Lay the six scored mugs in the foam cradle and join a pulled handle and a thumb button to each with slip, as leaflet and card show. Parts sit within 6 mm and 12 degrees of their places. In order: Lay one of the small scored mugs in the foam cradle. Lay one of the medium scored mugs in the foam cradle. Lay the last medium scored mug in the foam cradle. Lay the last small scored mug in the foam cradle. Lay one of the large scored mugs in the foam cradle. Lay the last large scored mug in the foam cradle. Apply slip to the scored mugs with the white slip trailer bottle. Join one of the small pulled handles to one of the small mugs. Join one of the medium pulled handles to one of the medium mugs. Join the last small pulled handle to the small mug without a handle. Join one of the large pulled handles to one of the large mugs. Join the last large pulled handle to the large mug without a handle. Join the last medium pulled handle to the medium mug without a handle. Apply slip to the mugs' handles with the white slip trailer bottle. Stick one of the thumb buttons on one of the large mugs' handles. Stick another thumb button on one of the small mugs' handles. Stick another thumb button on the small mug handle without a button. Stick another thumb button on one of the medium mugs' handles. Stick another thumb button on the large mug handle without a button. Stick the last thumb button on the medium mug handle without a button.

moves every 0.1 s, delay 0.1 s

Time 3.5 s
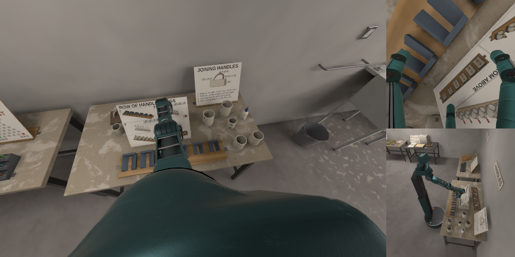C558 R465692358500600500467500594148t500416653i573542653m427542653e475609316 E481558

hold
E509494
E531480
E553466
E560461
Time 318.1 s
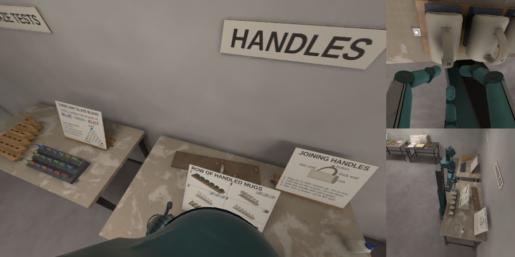C548 R471681259509595471568473432040t500472653i524514653m475514652e528644227 E518548

R499493506499502494500t500502499i497498499m502499499
R497494516502506490500t500506498i493496497m506496498
R494497527506511486500t500501500i499499500m501500500
R490500536511515485500t500503500i497498499m503498500
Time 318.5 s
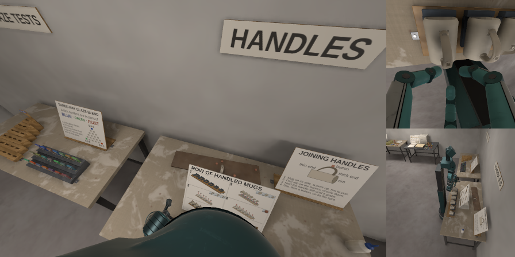C548 R470679263516594471562468429035t500474652i521512652m477513651e521647233 E518548

R488502543514518487500t500497501i504502501m498501501
R488500550513521489500i503502501m499501501
R491497556511523492500
R496494559507522495500
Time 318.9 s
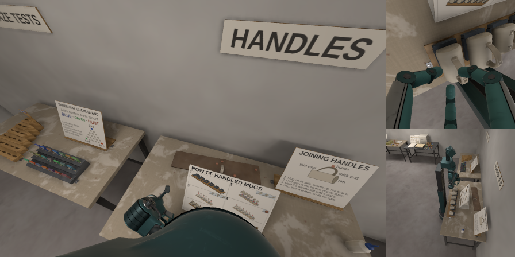C548 R466679281528594481534472410035t500474652i522513652m478513652e505650244 E518548

R502492561503521497500
R509490561501520498500
R515489560500519499500
R520489558499517499500
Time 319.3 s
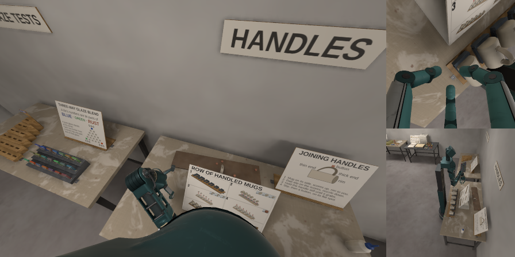C548 R467676307527593476501475403037t500473652i523513652m477513652e490647260 E518548

R522489557498517498500
R524489557498517497500
R526491556498518497500
R533496551499520496500
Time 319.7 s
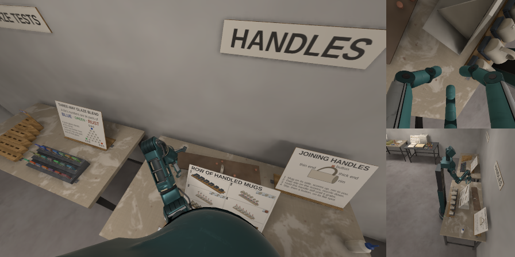C548 R476671332522591466474472408037t500473652i523513652m477513652e485640282 E518548

R542502544500521496500
R550509532502522497500
R556514521503522498500
R559518510504521500500
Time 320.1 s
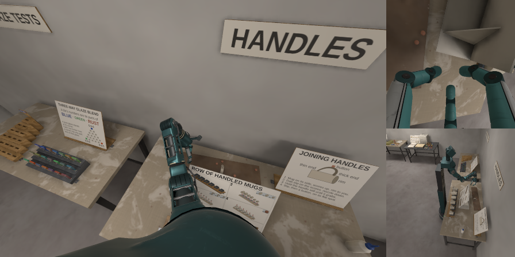C548 R493671351514590459444473422037t500473652i523513652m477513652e490630298 E518548

R559521503504520500500
R558522497504520500500
R556523493505520500500
R555524489504520500500
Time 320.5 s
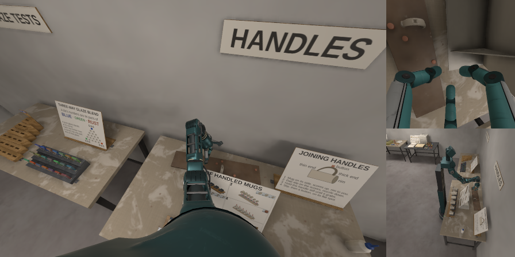C548 R518680353501592460422476442037t500473652i523513652m477513652e503629301 E518548

R552524486504519500500
R545523485503517500500
R538522485502516500500
R531521487502513500500
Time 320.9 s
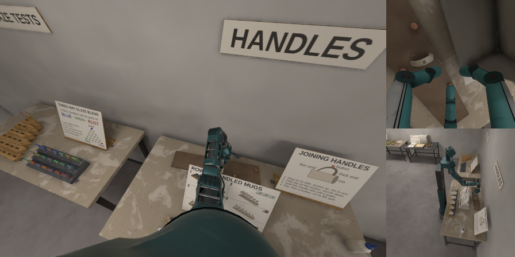C548 R540690348490594467409478466037t500473652i523513652m477513652e515631297 E518548

R522520490501510500500
R512516495499507499500
R505511499499503499500
R501505501499501500500
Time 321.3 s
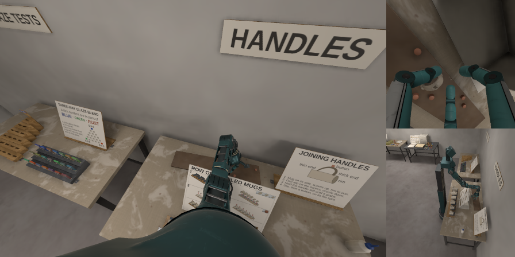C548 R550699344484594469404477481037t500473652i523513652m477513652e521630297 E518548

hold
hold
hold
R495502508502500499500t500502500i499499500m501499500
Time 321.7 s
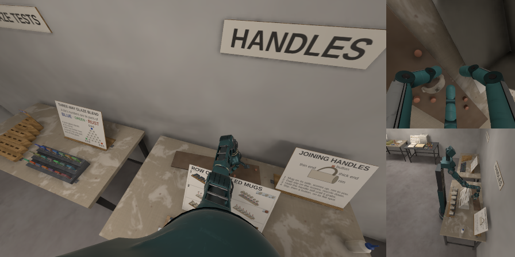C548 R550700344483593469404477482037t500473652i523513652m477513652e521629298 E518548

R490505516504500498500i496498499m504498499
R489509517504499497500i499499500m501499500
R491514513503499498500t500503499i496498499m504498499
R496517507502500499500t500501500i501500500m499500500
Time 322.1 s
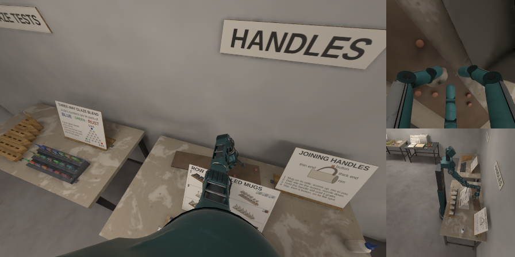C548 R547703349486595472404480481033t500474652i521512652m479512652e519627301 E518548

R499518503
R500517501501500500500t500499501m498501501
R500513500
R500508500
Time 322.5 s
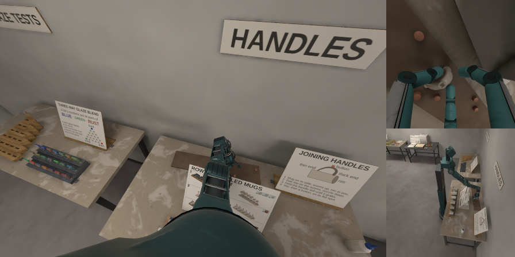C548 R546710351487596474404481480033t500475652i521512652m479512652e520622306 E518548

R500504500
R500502500
hold
hold
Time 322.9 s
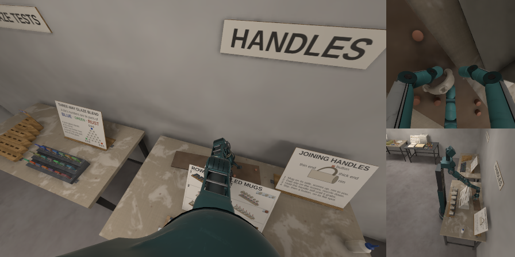C548 R546713351487596474404482480034t500475653i522512652m478513653e521618309 E518548

hold
Rt500506500i496498501m505497500
hold
Rt500506500i496498500m505497500
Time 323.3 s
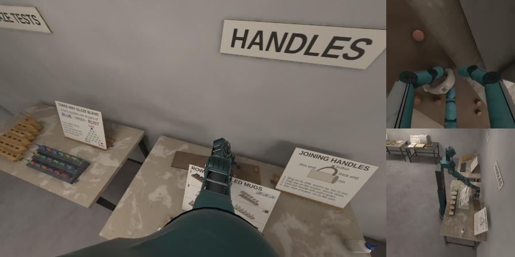C548 R546713351487596475404482480029t500478653i520512653m480512653e521618309 E518548

Rt500506500i495497500m505497500
Rt500506500i495497500m505497500
Rt500506500i495497500m505497500
Rt500506500i495497500m505497500
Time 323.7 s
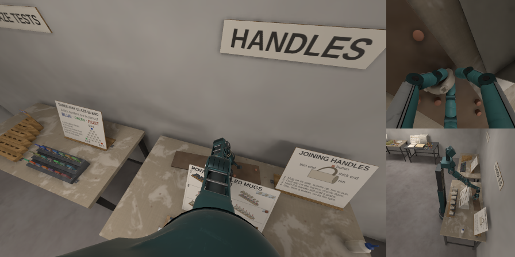C548 R546713351487596474404482480016t500485653i515509653m486508653e521618309 E518548

Rt500506500i495497500m505497500
Rt500501499i498499499m502499499
Rt500505497i493496496m507496496
Rt500509495i488493493m511494493
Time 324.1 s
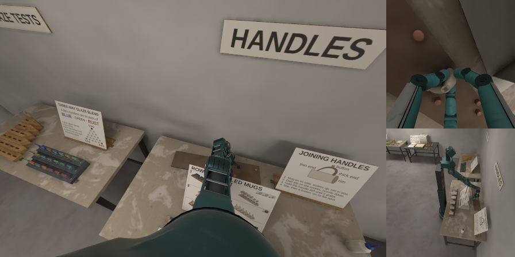C548 R546713351487596474404482480010t500488653i513507654m488507653e521618309 E518548

Rt500511494i485491491m514492491
Rt500509495i487493492m511494493
Rt500506497i489493494m508496496
Ri490494494
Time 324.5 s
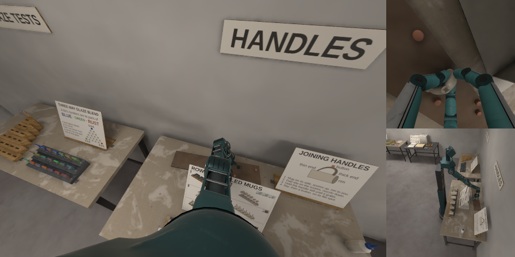C548 R546713351487596474404482480007t500490652i512507653m490506652e521618309 E518548

Ri489493494
Rm508496496
R500498500
R501495501
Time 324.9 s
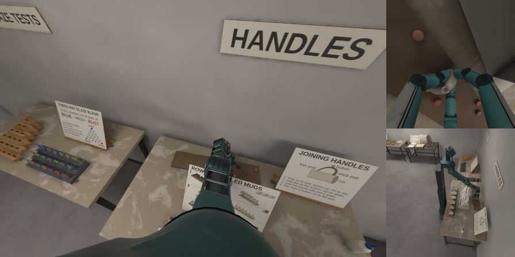C548 R546713351487596474404482480007t500490652i512507653m490506652e521618309 E518548

R501489502
R501482502500500499500
R499472503
R497459508499501499500t500507496i487492492m509496495
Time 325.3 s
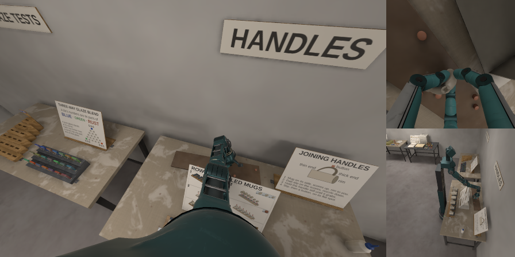C548 R546707352488596475403483480007t500490652i512507653m490506652e520624305 E518548

R496450514t500508495i486491491m511495494
R494446519499501499500t500509495i485491490m512494493
R492447521499501498500i485491491m512495493
R490448522501501498500m512495494
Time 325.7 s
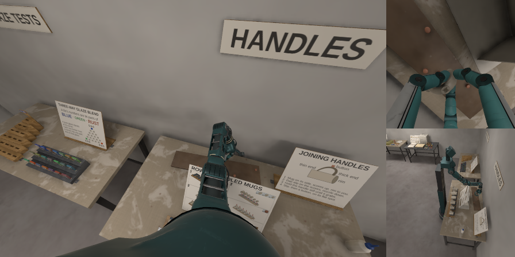C548 R544685358489596474403484482006t500490651i512507652m490505652e518623305 E518548

R489448522504500498500i486491492m512495494
R489448521507499498500i486491492m511495494
R489450520507499498500i485491492m512495494
R489453518507499498500m512495494
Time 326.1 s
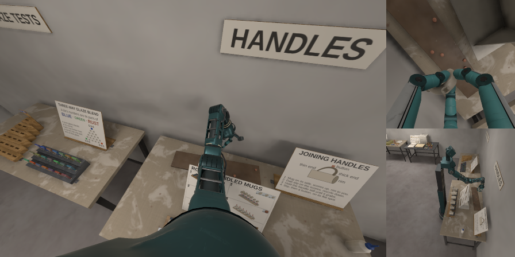C548 R540662368493598482402489481006t500490651i512507652m491505652e515617311 E518548

R491457515506499498500t501509496i485491491m512495494
R492462512505499498500t501509496i485490491m512496494
R493468510504499499500t501509496i485490491m512496494
R494473508504499499500i485490491m512496494
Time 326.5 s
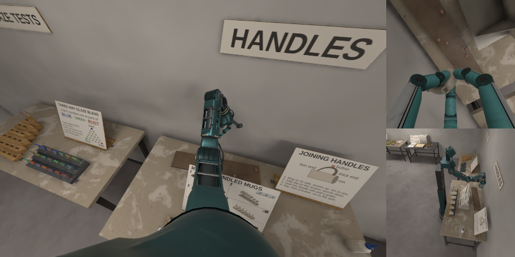C548 R536644375496599491403494478006t500490652i512507653m491505652e513612316 E518548

R496482505i485490491m512496494
R498492502501500500500i485490491m512496494
Rt501509495m512496493
Rt501509495i485490490m512496493
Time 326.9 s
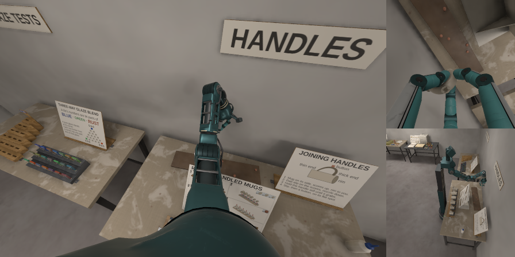C548 R534637377497600494403496478006t500490652i512507653m491505652e512609318 E518548

Rt501509496i485490491m512496494
Rt501508496i485490491m512496494 B497500499
Rt501508496i485490491m512497494 B488500497
Rt501509495i485490491m512497494 B475500493
